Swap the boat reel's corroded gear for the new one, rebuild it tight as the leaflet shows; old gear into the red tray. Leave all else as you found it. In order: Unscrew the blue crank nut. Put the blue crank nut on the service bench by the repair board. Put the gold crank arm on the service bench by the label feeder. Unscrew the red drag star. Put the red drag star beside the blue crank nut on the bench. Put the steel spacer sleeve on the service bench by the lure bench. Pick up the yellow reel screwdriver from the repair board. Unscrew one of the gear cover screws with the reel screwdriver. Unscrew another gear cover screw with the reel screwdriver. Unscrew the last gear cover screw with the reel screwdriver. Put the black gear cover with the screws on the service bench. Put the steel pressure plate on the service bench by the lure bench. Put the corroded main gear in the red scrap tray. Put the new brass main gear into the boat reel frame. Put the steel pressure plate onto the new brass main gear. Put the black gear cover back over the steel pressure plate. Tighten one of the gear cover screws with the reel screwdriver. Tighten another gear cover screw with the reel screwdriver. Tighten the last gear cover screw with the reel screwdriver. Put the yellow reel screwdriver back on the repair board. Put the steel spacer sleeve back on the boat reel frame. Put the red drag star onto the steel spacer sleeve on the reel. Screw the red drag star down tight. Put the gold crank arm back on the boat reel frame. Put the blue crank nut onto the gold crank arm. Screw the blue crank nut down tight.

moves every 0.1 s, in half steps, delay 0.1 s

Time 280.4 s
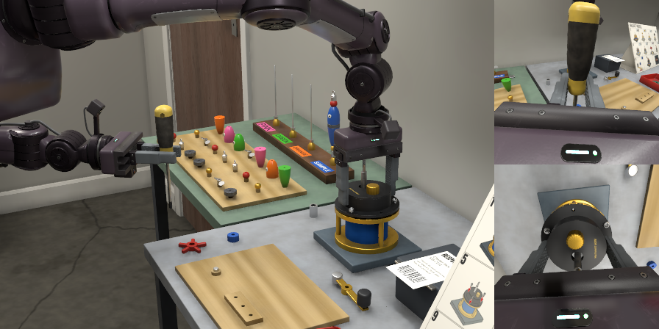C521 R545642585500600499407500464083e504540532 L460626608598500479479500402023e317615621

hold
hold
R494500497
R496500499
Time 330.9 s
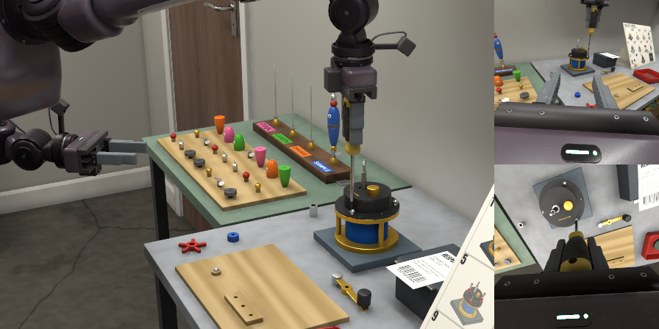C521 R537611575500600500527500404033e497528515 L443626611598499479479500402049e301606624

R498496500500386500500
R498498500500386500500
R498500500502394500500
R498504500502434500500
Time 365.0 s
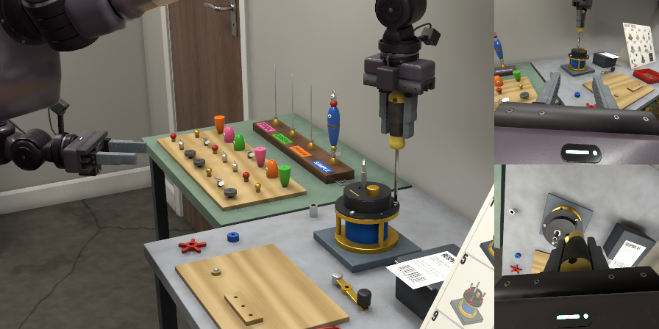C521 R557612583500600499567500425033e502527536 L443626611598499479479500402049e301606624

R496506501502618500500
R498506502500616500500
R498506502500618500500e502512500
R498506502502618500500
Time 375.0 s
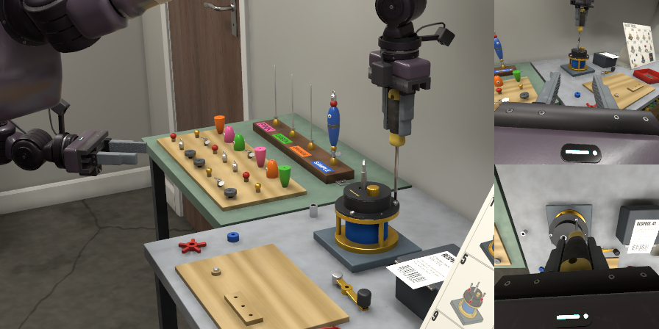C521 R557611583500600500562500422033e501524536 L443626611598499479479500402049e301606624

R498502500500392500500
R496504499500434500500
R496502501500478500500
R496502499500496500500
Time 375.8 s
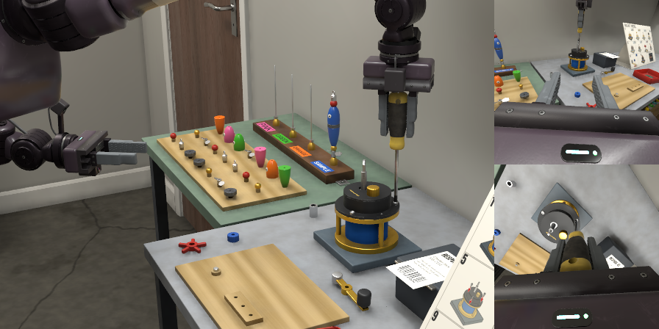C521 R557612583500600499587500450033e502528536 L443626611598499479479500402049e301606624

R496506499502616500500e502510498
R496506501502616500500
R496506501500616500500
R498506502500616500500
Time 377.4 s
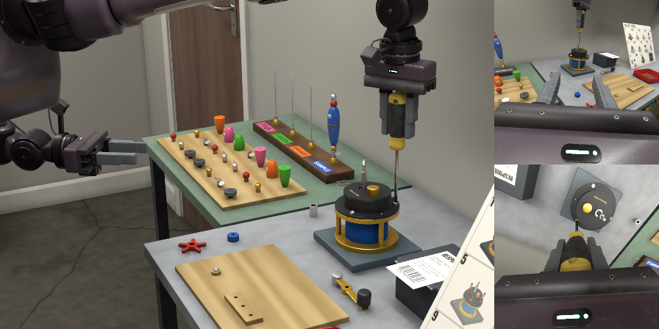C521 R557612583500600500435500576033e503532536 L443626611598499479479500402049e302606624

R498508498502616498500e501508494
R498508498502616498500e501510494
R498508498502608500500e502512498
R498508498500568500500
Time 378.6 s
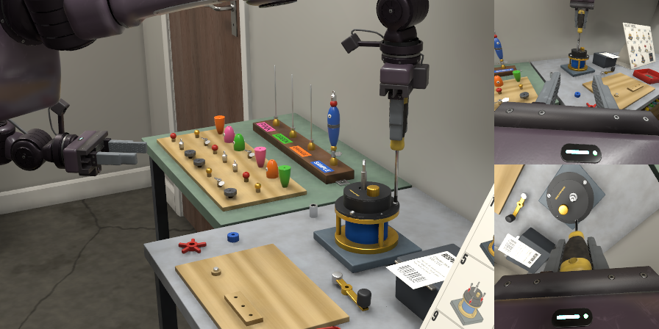C521 R557612583500600500536500593033e503533535 L443626611598499479479500402049e302606624

R494488501500408498500e497484504
R494494499500390500500e498488508
R498498502500386500500
R498498502500386500500
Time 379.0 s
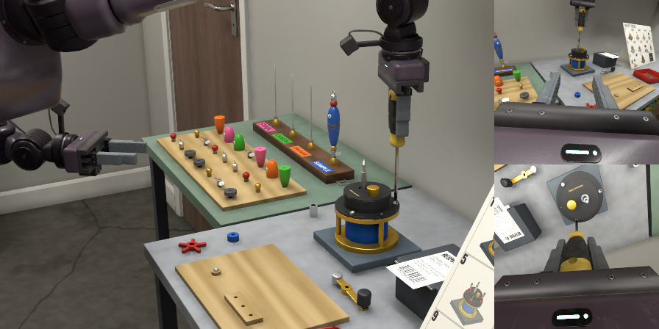C521 R557611583500600500479500598033e503530535 L443626611598499479479500402049e301606624

R496498499500386500500
R496496501500386498500e497484506
R496496501500384498500
R494496501498384500500
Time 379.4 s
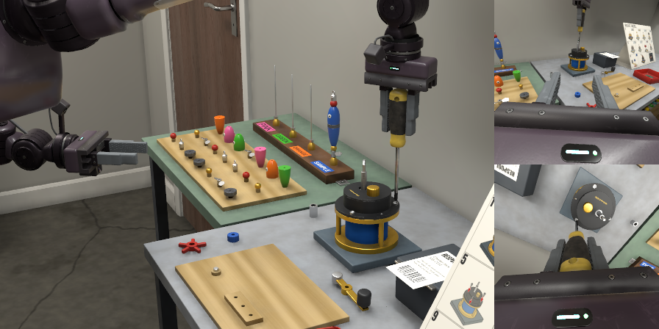C521 R557611583500600501407500537033e502527536 L443626611598499479479500402049e301606624

R494498499498386500500e498484512
R496498499500386500500
R496498499500386500500
R496498499500386500500e502506502
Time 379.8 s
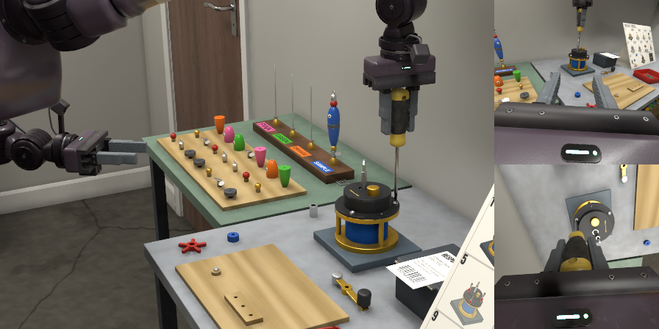C521 R557611583500600500412500452033e501523537 L443626611598499479479500402049e301606624

R494496497500386500500
R497498495500384500500e500504500
R496496499500384500500
R496496499500386500500e501502504
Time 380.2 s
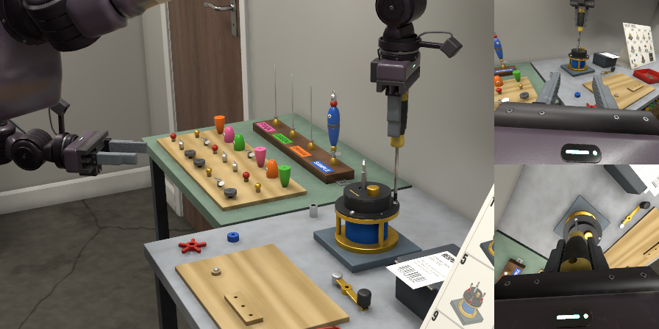C521 R557611583500600500480500402033e501524536 L443626611598499479479500402049e301606624

R496496499500386500500
R496500497500386500500e502504502
R498498500502384500500
R498500498500384500500e502506502
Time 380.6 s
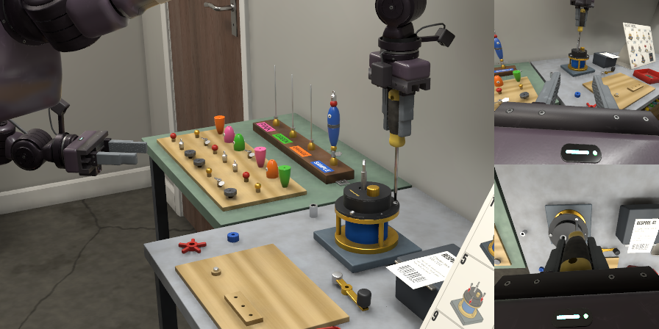C521 R557611583500600500562500421033e501524536 L443626611598499479479500402049e301606624

R498500500500392500500
R496504499500434500500
R496504501
R496504499500496500500
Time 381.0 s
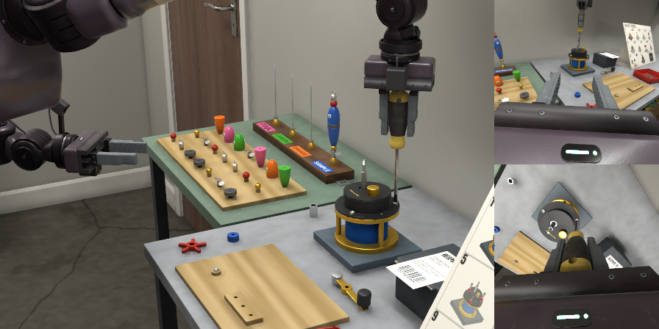C521 R557612583500600500596500472033e501525536 L443626611598499479479500402049e301606624

R496504499500508500500
R496506499500548500500
R496506499500592500500
R496506499502612500500
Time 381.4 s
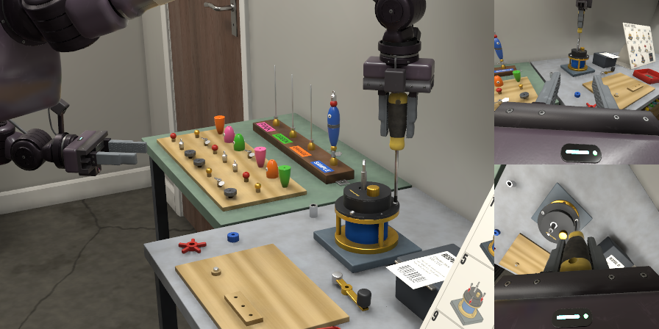C521 R557612583500600499587499450033e502526536 L443626611598499479479500402049e301606624

R496506499502616500500
R496508499502616500500e504510503
R496508501502618500500e503506505
R498508502500616500500
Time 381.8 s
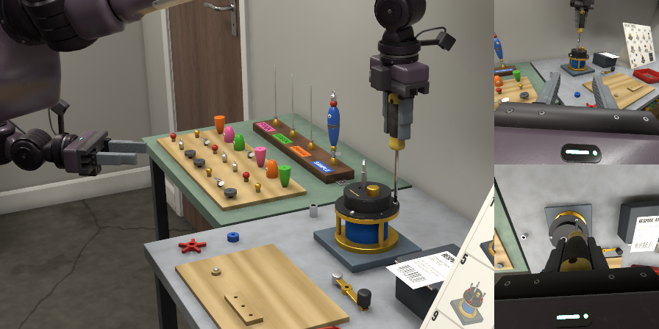C521 R557612583500600500518500402033e502528535 L443626611598499479479501402049e302606624

R498508502502616500500
R498508500502618500500
R498508500502616500500
R498508500502616500500e502514498
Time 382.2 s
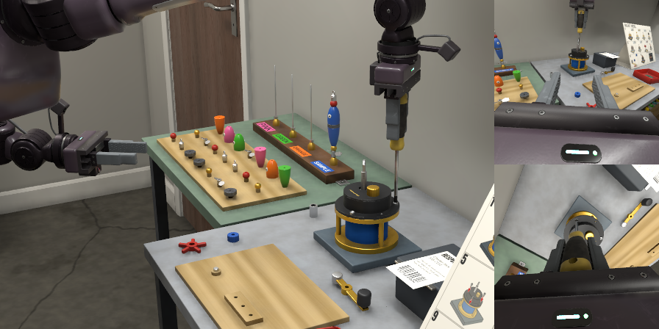C521 R557612583500600499436500423033e503532535 L443626611598499479479500402049e302606624

R498508500502618500500e500500500
R498508500502618500500e500500500
R500508502502616500500e502506502
R500508500502616500500e502504502
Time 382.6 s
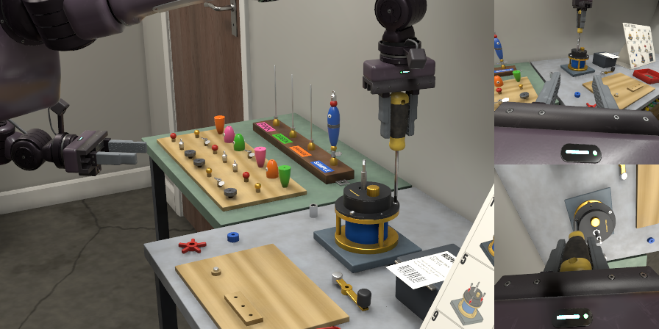C521 R557612583500600500400500500033e503532536 L443626611598499479479500402049e302606624

R498508500502616500500e500504498
R498508500502616500500e500504498
R498508500502616500500e500504498
R498508500500616500500e500508498
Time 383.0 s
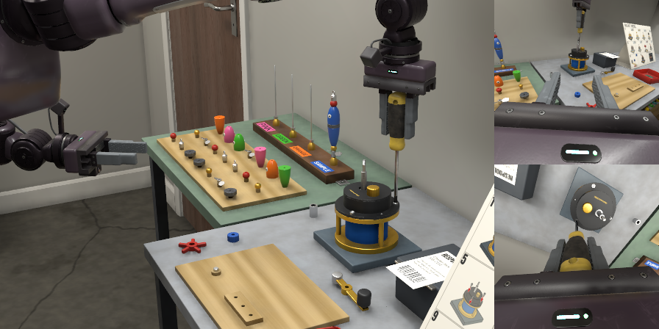C521 R557612583500600500427500569033e503532536 L443626611598499479479500402049e302606624

R498508498500618500500e500504500
R498508498502618500500e499502496
R496508497502608498500e501506494
R496508499500568498500e501510494
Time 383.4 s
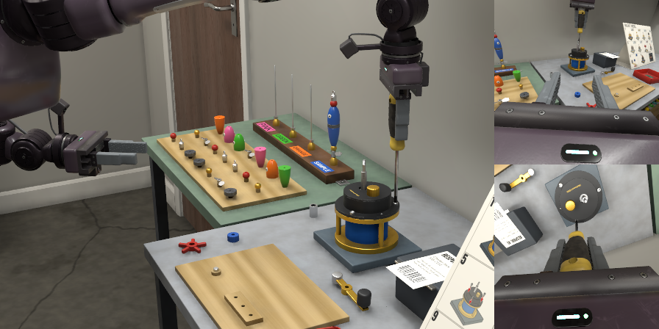C521 R557613583500600500516500599033e503532535 L443626611598499479479500402049e302606624

hold
hold
R498508498502502500500
hold
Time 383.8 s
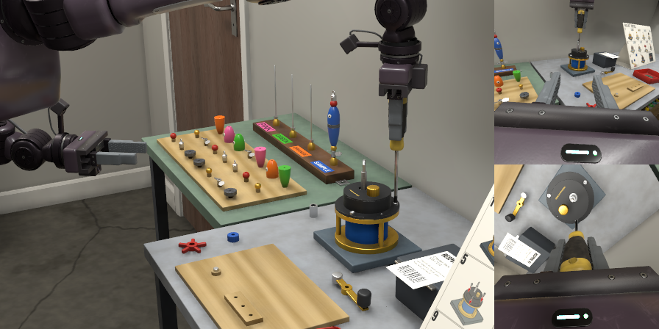C521 R557613583500600499535500594033e503532535 L443626611598499479479500402049e302606624

R498506500
R498498500
R498490500500492500500
R498488500500456500500
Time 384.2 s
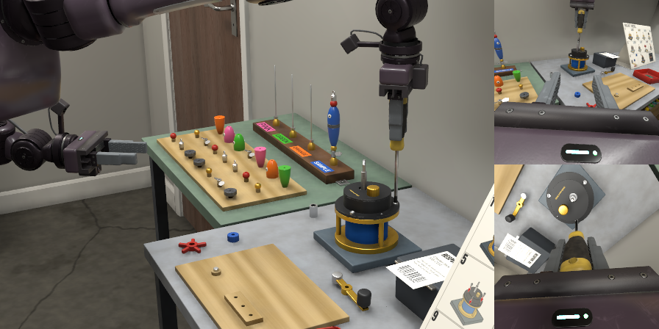C521 R557612583500600500535500594033e503532535 L443626611598500479479500402049e302606624

R496490501500416498500
R494494501500398500500e498488508
R496496499500394500500
R498496502500394500500
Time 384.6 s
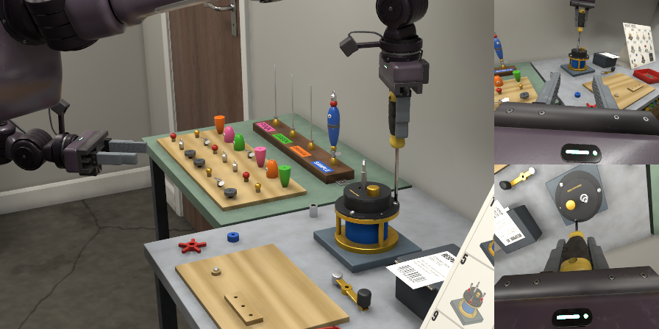C521 R557611583500600500473500596033e503530535 L443626611598499479479500402049e301606624

R496498501500394500500e498484510
R498498502500394500500
R496496501500394498500
R494496499500394498500
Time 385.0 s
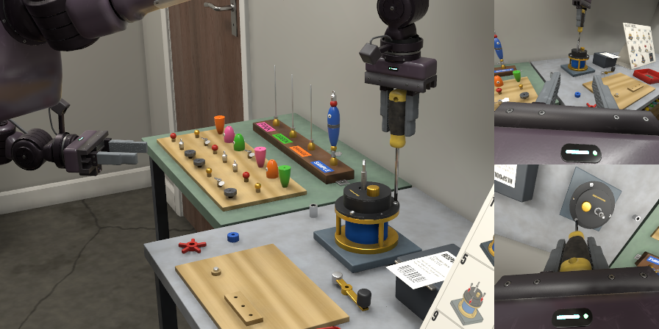C521 R558611583500600500412500547033e502527536 L443626611598499479479500402049e301606624

R494498499500394500500e496484509
R496498499500396500500
R496496501500394500500
R496498499500394500500e501498506
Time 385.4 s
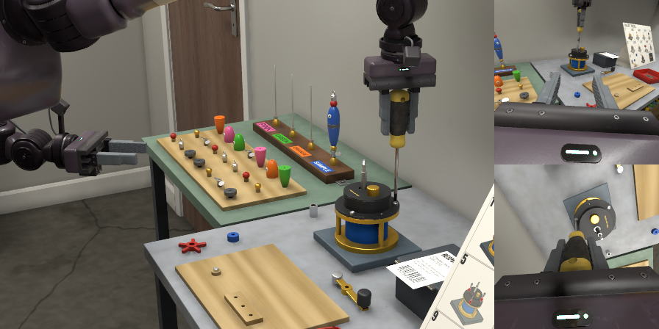C521 R557611583500600500405500469033e501524537 L443626611598499479479500402049e301606624

R496498499500394498500
R496500497500394498500e502504502
R496502499500402500500
R496504499500438500500e503510505
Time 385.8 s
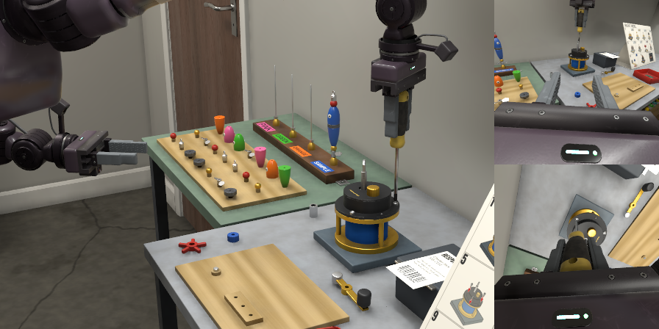C521 R557612583500600500456500410033e501525537 L443626611598499479479500402049e301606624

R496502501
R496504499
R496506499
R496508499
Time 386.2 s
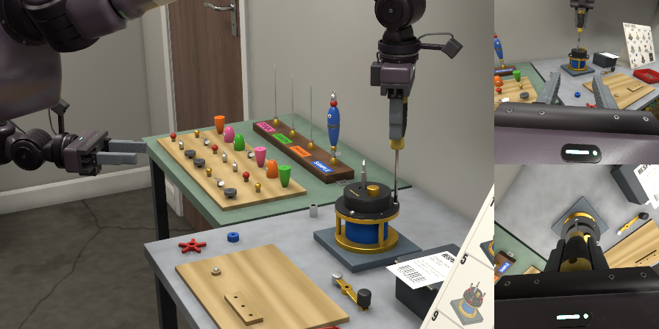C521 R557612583500600500473500404033e502526536 L443626611598499479479500402049e301606624

R498508502
hold
hold
R498508500502544500500
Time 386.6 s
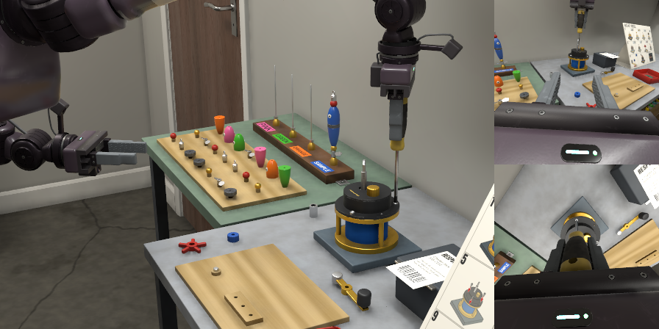C521 R557613583500600500472500404033e502526537 L443626611598499479479500402049e302606624

R498508502502590500500
R498508500502606500500
R498508500502608500500
R498508500502608500500
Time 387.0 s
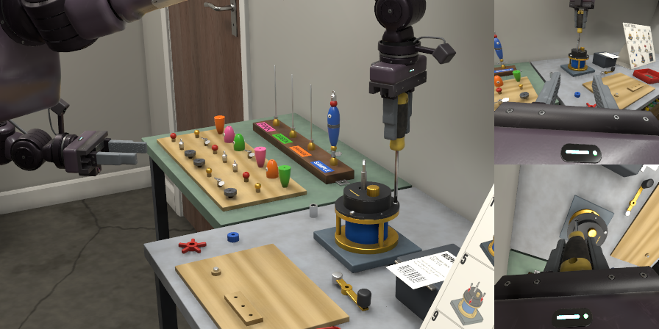C521 R557613583500600499428500430033e502528537 L443626611598499479479500402049e302606624

R498508500502608500500
R498508500502610500500e502510498
R498508500502604500500
R498508500502580500500
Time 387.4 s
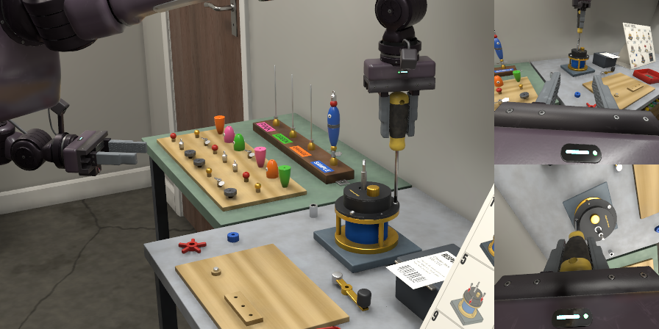C521 R557613583500600500401500513033e503531536 L443626611598499479479500402049e302606624

R498508500502554500500
R498498500500492500500
hold
hold
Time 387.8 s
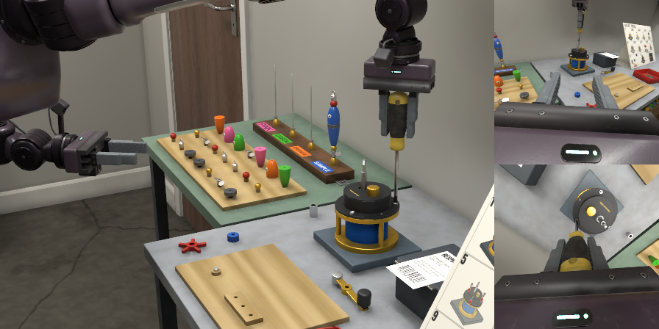C521 R557613583500600499406500533033e503532536 L443626611598499479479500402049e302606624

hold
hold
R498500500500532498500
R498502500500560500500e500496508
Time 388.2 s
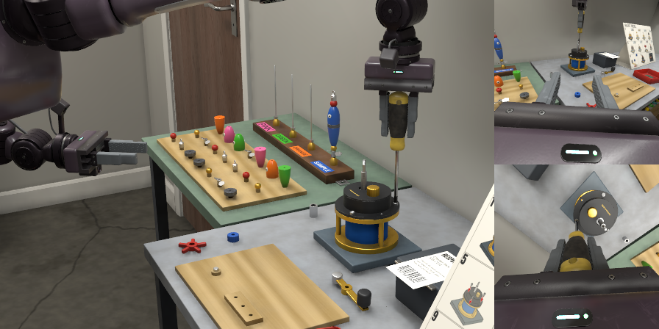C521 R557613583500600499405500532033e503532536 L443626611598499479479500402049e301606624

R498504498500544500500
R498504500500518500500
hold
hold
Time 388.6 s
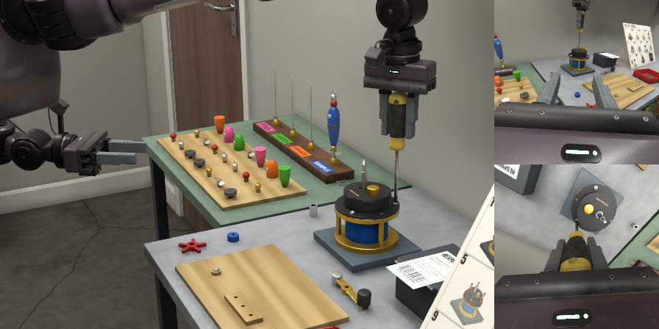C521 R557613583500600499416500554033e503531536 L443626611598499479479500402049e302606624

R498502498500494498500
R498502498500484498500
R498498498500486500500
R498492500
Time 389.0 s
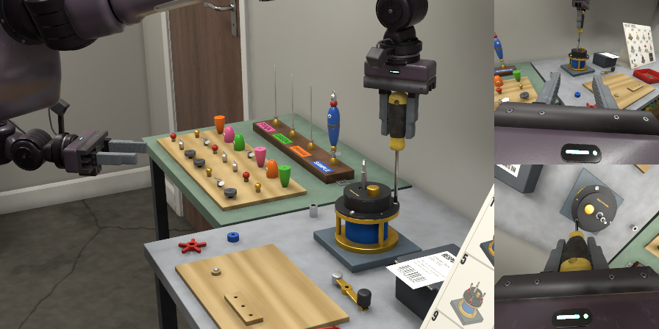C521 R557613583500600500413500549033e503531536 L443626611598499479479500402049e302606624

R498482500
R496476497
R494480491
R490490480
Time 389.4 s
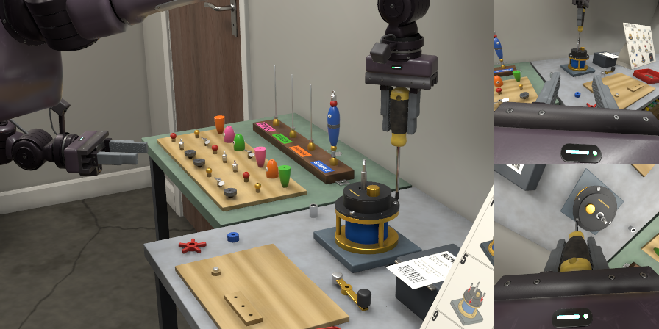C521 R558610583500600499412500548033e503530535 L443626611598499479479500402049e301606624

R484494464e492494466
R477496453e487494449
R462496454e485496442
R448496462e482494444
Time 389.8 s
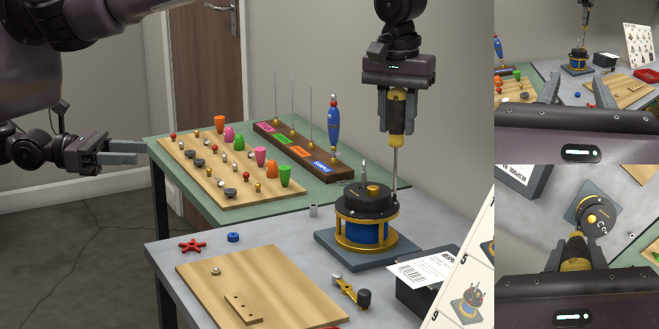C521 R554609575500600499412500548033e500529524 L443626611598500479479500402049e301606624

R439498478e481496450
R434498495e483498460
R435498512e488498475
R439498523e495494493
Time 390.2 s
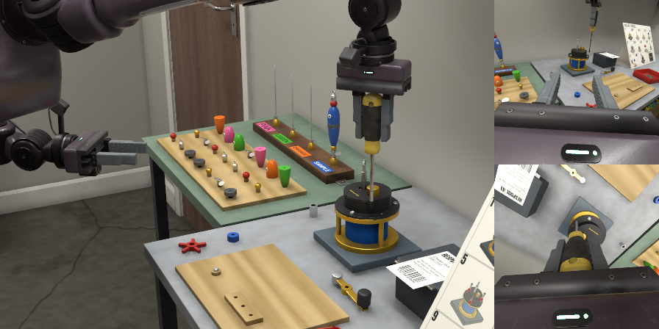C521 R541609571500600500412500547033e496529514 L443626611598499479479500402049e301606624

R443498532e500494502
R446496538e502490511
R445498542
R449498545
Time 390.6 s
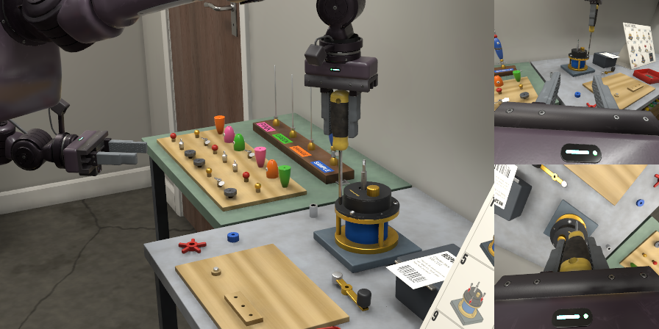C521 R529609579500600499412500548033e497527516 L443626611598499479479500402049e301606624

R454498548500496500500
R456498549500490500500
R453502544500468500500
R446506536502442500500e503484527
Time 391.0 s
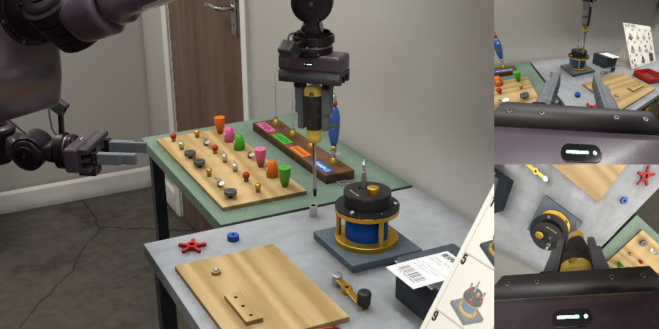C521 R521609588500600499410501545033e498525521 L443626611598499479479500402049e301606624

R440508525502420500500e501486518
R435510518500404500500e501490515
R432512515500398500500e501488516
R431512517500398502500e500484520
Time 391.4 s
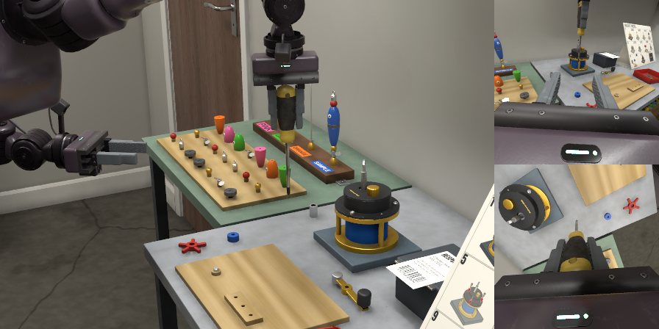C521 R507612595501600499402500479033e498521526 L443626611598499479479500402049e302606624

R433510518500398502500e501486525
R433512518500398500500e505496525
R433512518500398500500e507502528
R431512517500398502500e506498534
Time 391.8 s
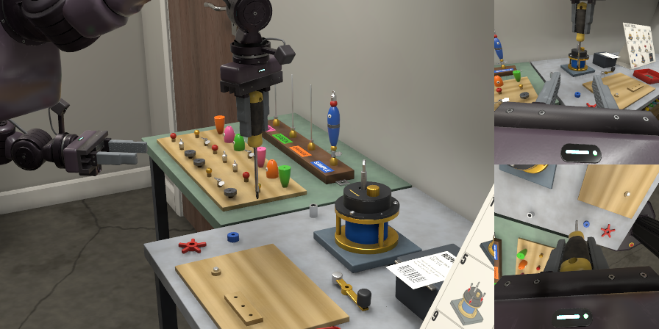C521 R492615599501600499446500416033e499520532 L443626611598499479479500402049e302606624

R432512515500396502500e503490537
R434512516502396500500e505502538
R433512518502398500500
R433512518500398502500
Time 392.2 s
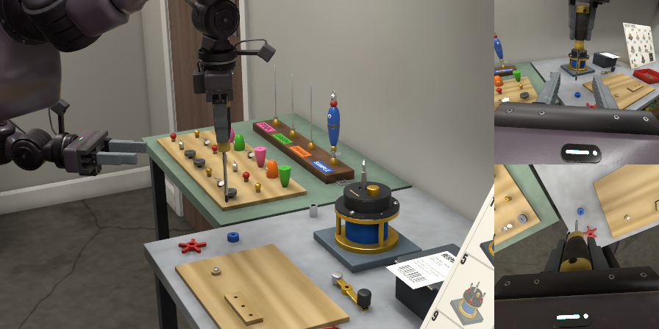C521 R478618603501600500521500402033e500519540 L443626611598499479479500402049e302606624

R431512517500396502500
R432514515500398502500e493484560
R436512516502402502500e486482561
R440510515502408500500
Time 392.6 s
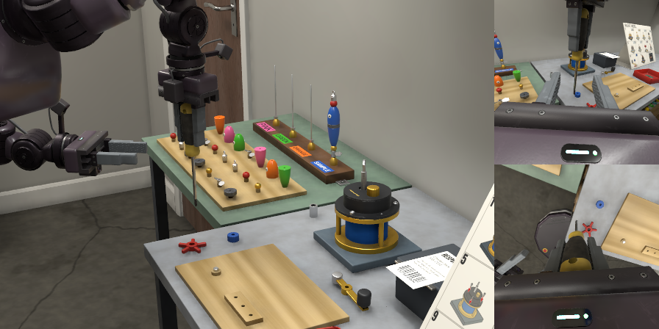C521 R465621606500600499578500438033e499517551 L443626611598499479479500402049e302606624

R453506509500432500500
R471504505500458500500
R487502504502480502500
R496500499
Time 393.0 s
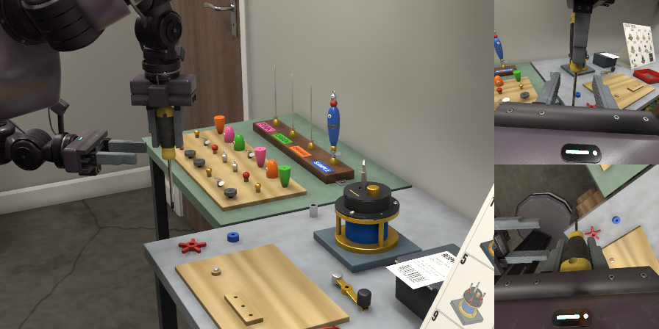C521 R455623609500600500599500486033e497515561 L443626611598499479479500402049e302606624

R500498498500500500500
hold
R498498500
L509500498
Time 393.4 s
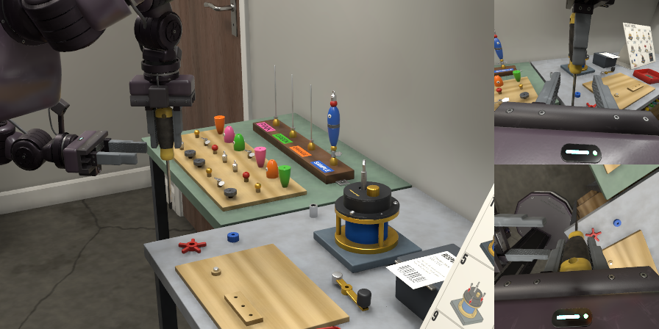C521 R455623609499600500599501489033e497515561 L443626611598499479479500402049e302606624

L523500494
L543500490
L558502487
L560502487
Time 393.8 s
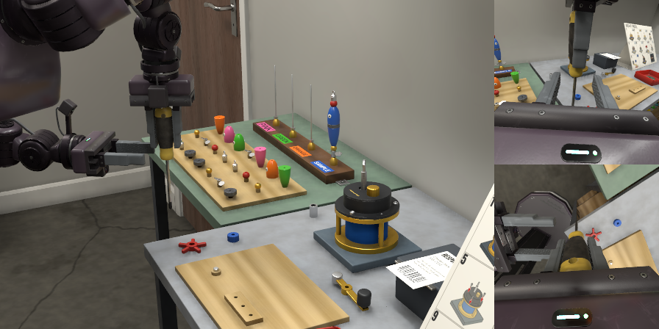C521 R455623609499600500599501489033e497515561 L448626610598499479479500402049e306609623

L551500489
L532500492
L515500495
hold
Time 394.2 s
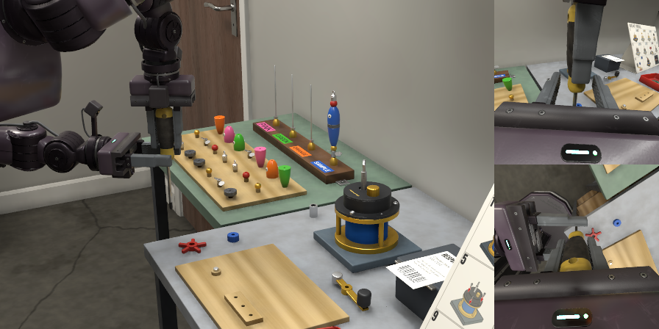C521 R455623609499600500599501489033e497515561 L460627608598499479479500402049e317615621

L500496500
L498498500500500500460
L498498500500500500460
L498500500500500500460
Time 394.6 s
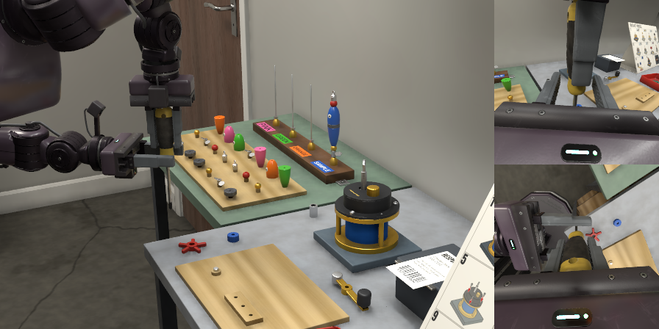C521 R455623609499600500599501489033e497515561 L461627608598500479479500402049e317615621

hold
hold
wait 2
L498498500500500500460
L498498500500500500468
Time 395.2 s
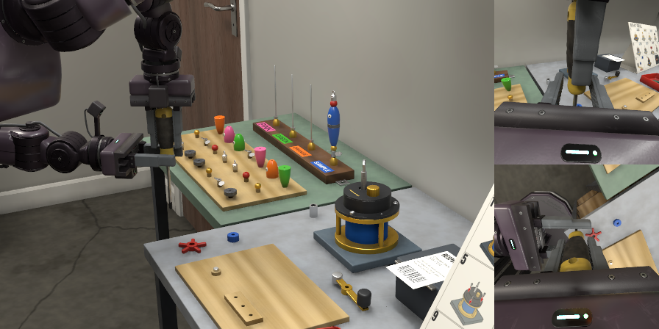C521 R455623609499600500599501489033e497515561 L461627608598500479479500402026e317615621

hold
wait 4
R498500498500498500517
hold
hold
